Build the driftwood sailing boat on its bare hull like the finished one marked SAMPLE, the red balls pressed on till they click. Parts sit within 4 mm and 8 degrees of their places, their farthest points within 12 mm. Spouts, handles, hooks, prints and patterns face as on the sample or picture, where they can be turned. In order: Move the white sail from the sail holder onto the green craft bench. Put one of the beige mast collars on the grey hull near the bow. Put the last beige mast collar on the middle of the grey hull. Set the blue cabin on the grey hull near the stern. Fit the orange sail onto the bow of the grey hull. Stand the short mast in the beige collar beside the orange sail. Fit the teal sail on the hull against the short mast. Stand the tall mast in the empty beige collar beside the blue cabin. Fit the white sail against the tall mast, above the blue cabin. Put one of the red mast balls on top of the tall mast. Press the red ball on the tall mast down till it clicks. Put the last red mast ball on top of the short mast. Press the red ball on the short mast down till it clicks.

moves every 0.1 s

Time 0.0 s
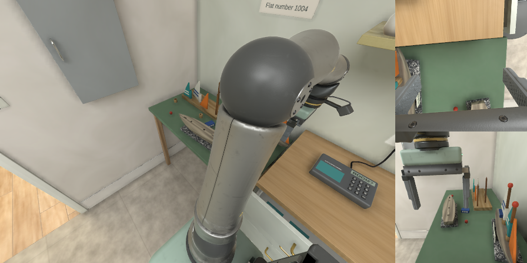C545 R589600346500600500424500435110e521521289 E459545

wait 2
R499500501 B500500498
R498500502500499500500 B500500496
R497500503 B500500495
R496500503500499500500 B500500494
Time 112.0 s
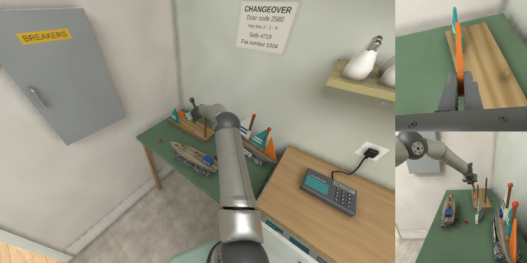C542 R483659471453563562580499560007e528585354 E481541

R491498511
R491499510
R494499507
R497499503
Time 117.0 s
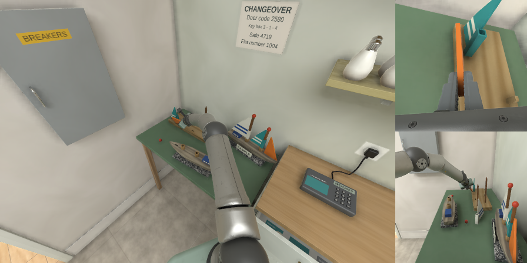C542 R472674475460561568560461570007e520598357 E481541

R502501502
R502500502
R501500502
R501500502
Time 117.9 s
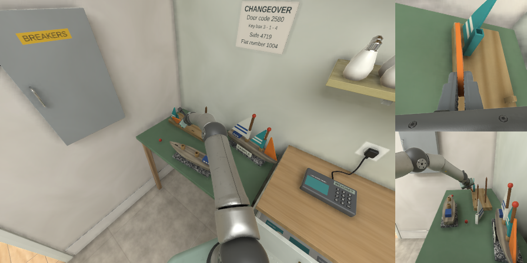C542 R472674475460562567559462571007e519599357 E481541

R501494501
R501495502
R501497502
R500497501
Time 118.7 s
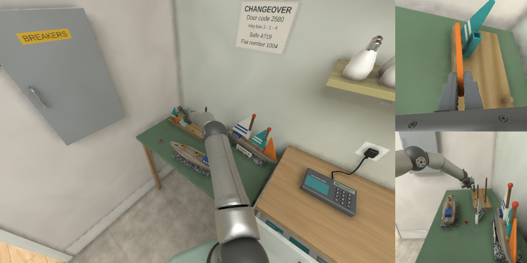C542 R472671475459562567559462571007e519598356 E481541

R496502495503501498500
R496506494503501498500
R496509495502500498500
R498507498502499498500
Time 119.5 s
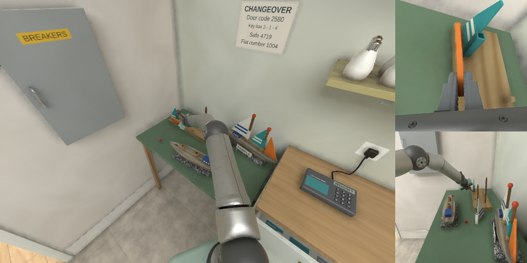C542 R471674474463560571557455568007e520597357 E481541

R501502501502501498500
R500502499504501496500
R498504498507501493500
R498505497509501492500
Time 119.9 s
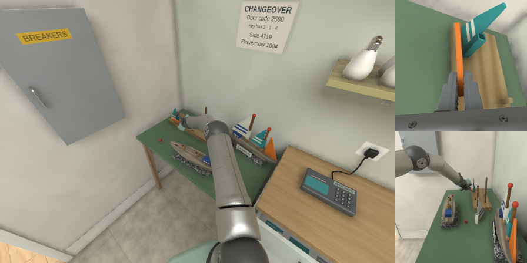C541 R470675473466557575555447565007e521597357 E481541

R498506496509500492500
R498506497508500492500
R498505497508501492500
R498505497508501493500
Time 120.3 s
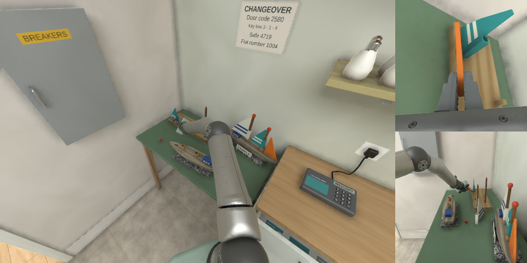C541 R469677471471550582548433557007e522598357 E481541

R499505498507501494500
R499503498506501495500
R500501499504501496500
R501498500502501498500
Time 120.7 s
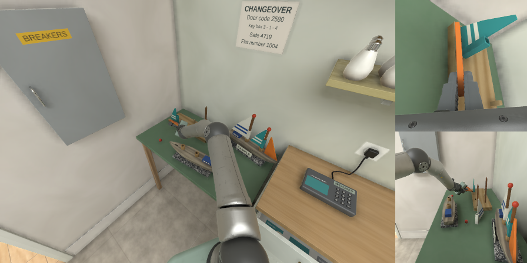C542 R468679470475545586543425551007e521599357 E481541

R501496500
R501496501
R501497501
hold
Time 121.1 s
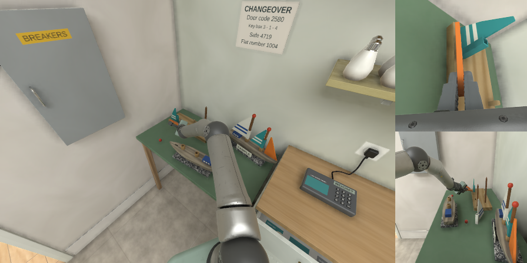C542 R468678470475545586542425551007e521598357 E481541

hold
hold
R500497497
R500494492500501502500
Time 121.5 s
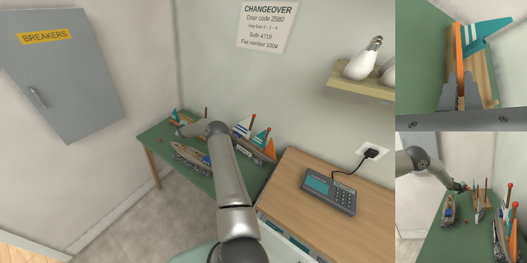C542 R468677468476544586543425550007e521597357 E481541

R502490488496501507500
R506487487491502513500
R512483493488503518500
R515483499485503521500
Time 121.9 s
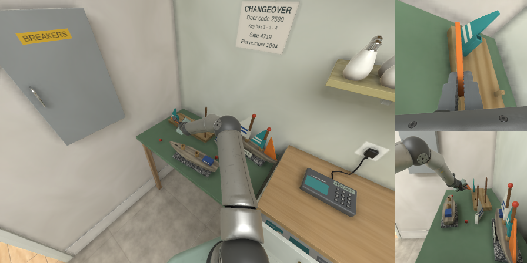C542 R472670465468550581560445558007e530591355 E481541

R518482504483504521500
R519482507482504520500
R520482511482505519500
R518483514482506517500
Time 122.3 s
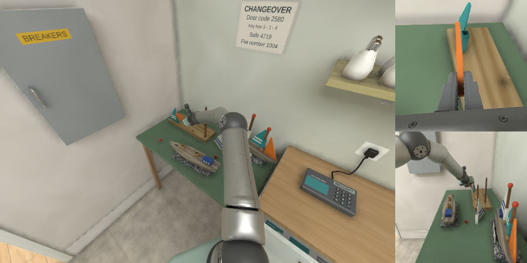C542 R480663468457559568576483563007e534586354 E481541

R509485516486506513500e479503502
R501489515490504508500
R497495512494502504500
R494497508498501502500
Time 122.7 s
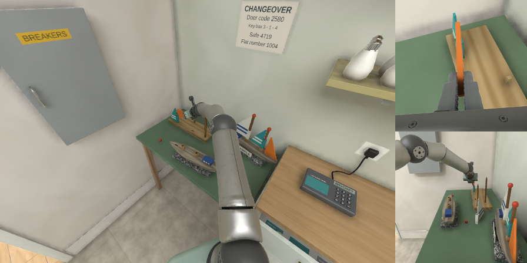C542 R481658474453563562580500560007e526589355 E481541

R495500505
R496499504
R496498503
R496498503
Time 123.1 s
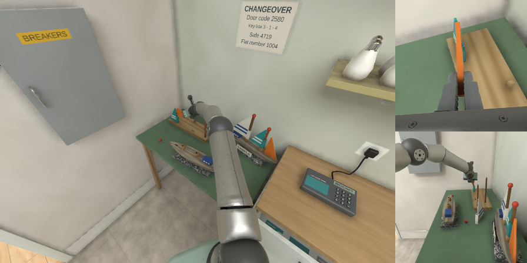C542 R479658476453563562580500560007e523591355 E481541

R496499503
R496499503
R496499503
R496498504
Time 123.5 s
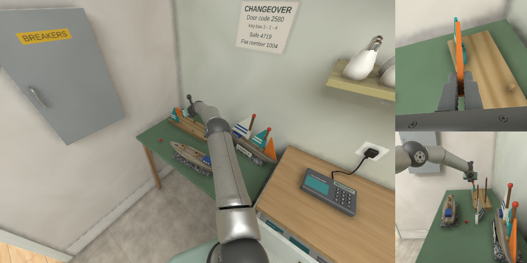C542 R477657477454563562580500560007e521593356 E481541

R496498504
R494498504
R494499504
hold
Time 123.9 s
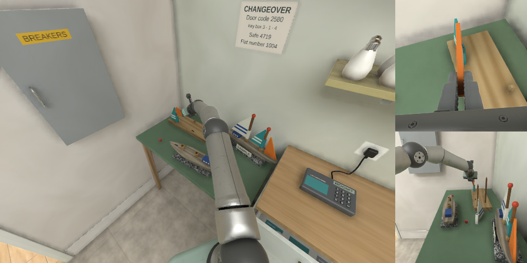C541 R477656478454564562580500560007e519594356 E481541

hold
R496502503
R497502501
R498502500
R499502499
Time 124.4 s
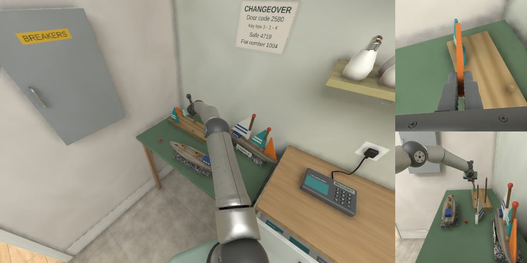C541 R477657478454563563581500559007e520593356 E481541

R500501499
R502501497
R507501494
R511501492
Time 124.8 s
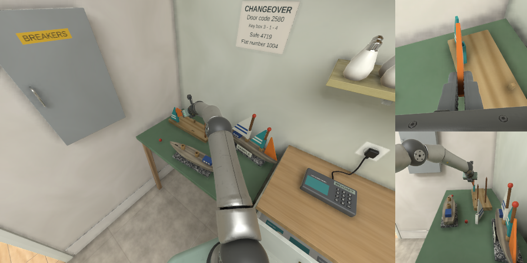C542 R479657476453563562580500560007e523591355 E481541

R508501494
hold
hold
hold
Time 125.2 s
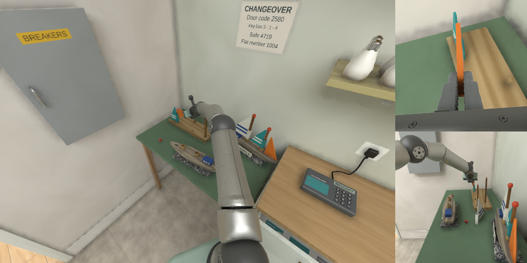C542 R481657474453563562580500560007e525589355 E481541

R502499494504494494500
R503498488508488487500
R503495482510481482500
R500493479513476478500
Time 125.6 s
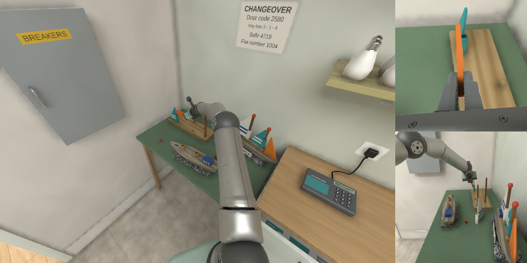C542 R481656470454565561567480572007e528583353 E481541

R499492478514473477500
R498492477514472477500
R497492478514472477500
R496490478514472478500
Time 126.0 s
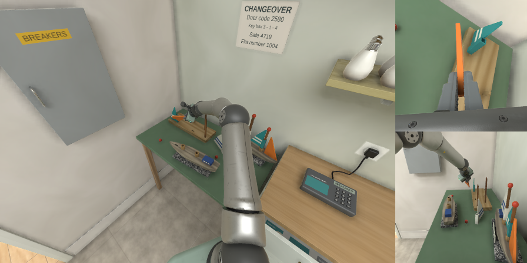C542 R481653460453568556520446582007e533574349 E481541

R495490478514471479500
R496490478514470479500
R496490478513470480500
R495489479514470480500
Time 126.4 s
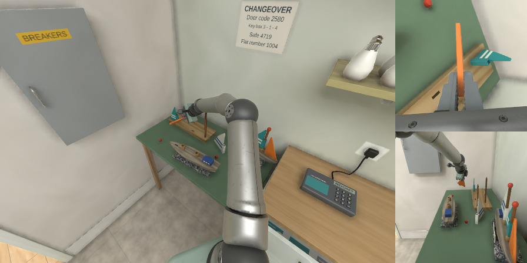C542 R479649451452572550471433568007e537567345 E481541

R495489479514470481500
R495489479514470481500e511490492
R495489479514469482500e512491492
R496490479514469483500
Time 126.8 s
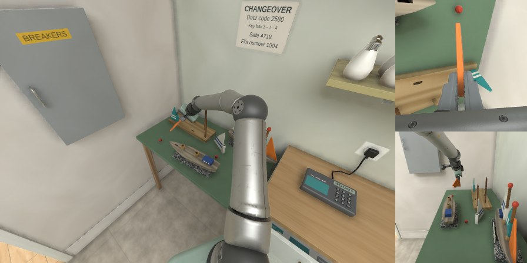C542 R477644441453576544427438529007e541562341 E481541

R495490479514469483500
R495490479514468483500
R496492479514468484500
R497492479514468485500
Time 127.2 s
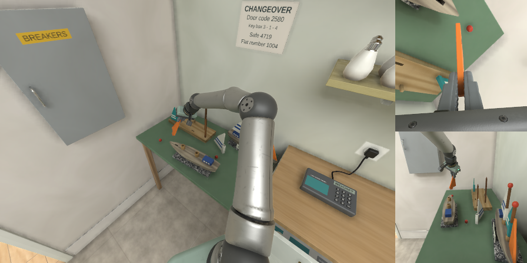C542 R474639431453580537412463470007e545558337 E481541

R496494479513467485500
R495497480513468485500
R495504484511474488500
R496512488508480490500
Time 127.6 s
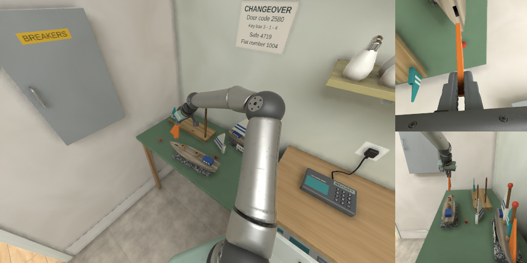C541 R472638422455583532432491427007e548556335 E481541

R497521493505487493500
R497525495503492496500
R498520497
R499513499500499499500
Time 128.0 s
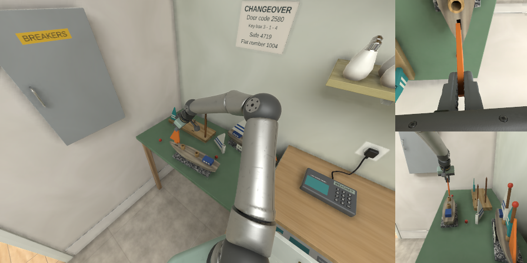C542 R471647420457585530443500418007e548559338 E481541

hold
R500502500500500500500
hold
hold
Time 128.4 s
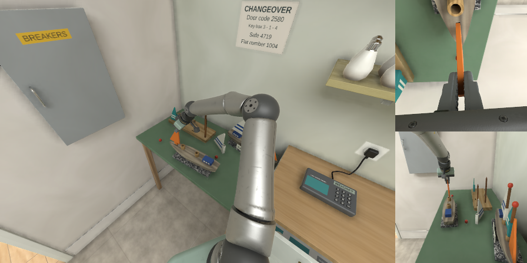C542 R471649420457585530443500418007e547560338 E481541

hold
R500500501
R500503501
R500505500
R500505500
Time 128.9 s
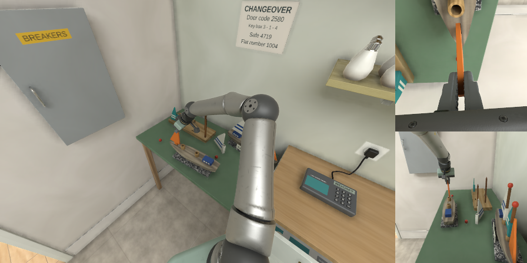C542 R471650420457585530443500418007e547561339 E481541

R500505500
R500505500
R500505500
R500505500
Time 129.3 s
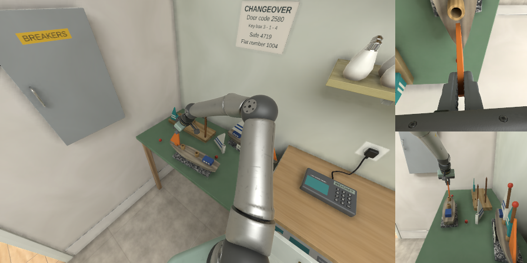C542 R471652420457585530443500418007e547561339 E481541

R501506500
R500507500e502504502
R500507500
R500507500
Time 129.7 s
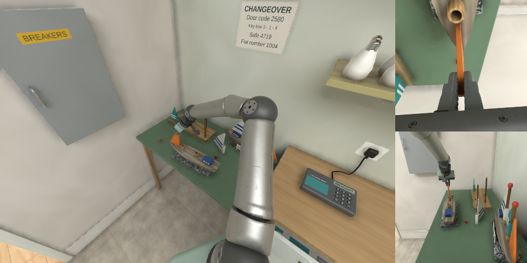C542 R471654420457585530443500418007e548563340 E481541

R500508500
R500508500
R500508500
R500507500
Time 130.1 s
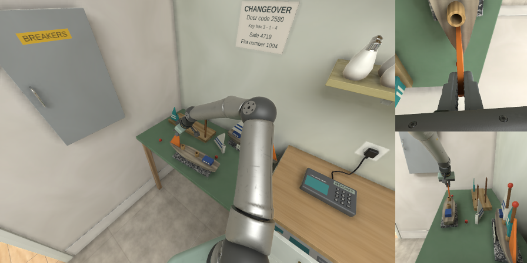C541 R471656420457585530443500418007e547564341 E481541

R500500500500500500500
hold
hold
hold
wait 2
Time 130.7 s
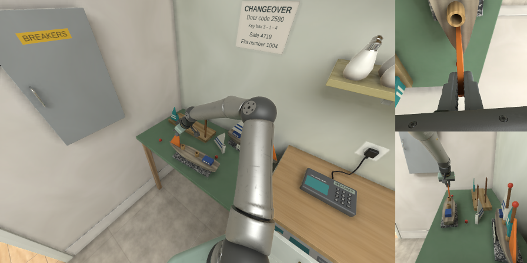C542 R471656420456585530443500418007e547563341 E481541

R501500500500500500525
hold
hold
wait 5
R499500500
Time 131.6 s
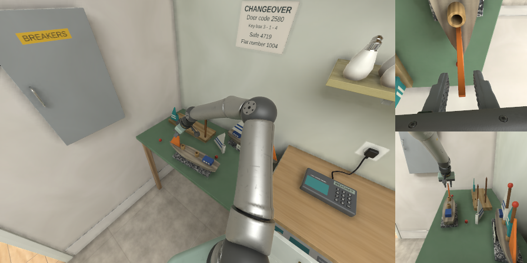C542 R471656420456585530443500418032e548563341 E481541

hold
hold
hold
R500494500500500500504
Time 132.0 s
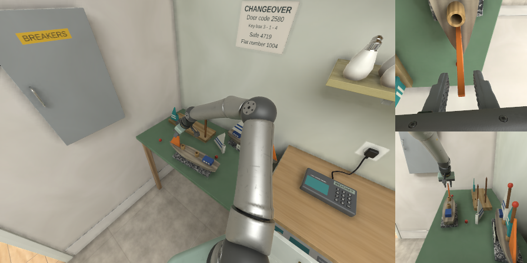C542 R471656420457585530443500418035e547563341 E481541

R500486500
R501475501500500499500
R503467503
R511466508499501498500
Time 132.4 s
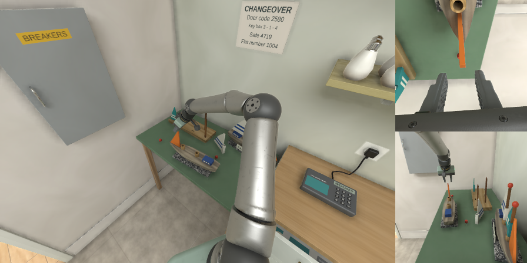C542 R472646420457585530443500418036e548559338 E481541

R521470516497502497500
R531478524497502496500
R539486530497502496500
R543493532496503495500
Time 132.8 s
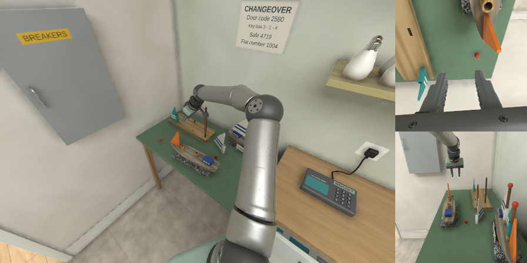C542 R487635432464589527440500420036e550560338 E481541

R543498533495503494500
R542501533496503494500
R542504533497503495500
R540508531497503496500
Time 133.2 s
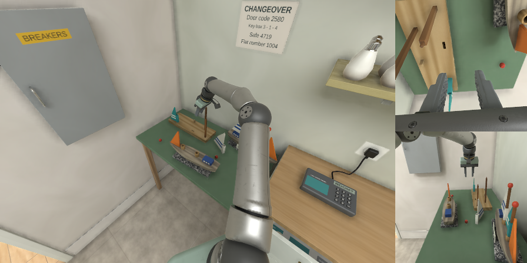C542 R504635445472593523437500422036e548571345 E481541

R535511528497502496500
R525515520498502497500
R515518512
R507515506
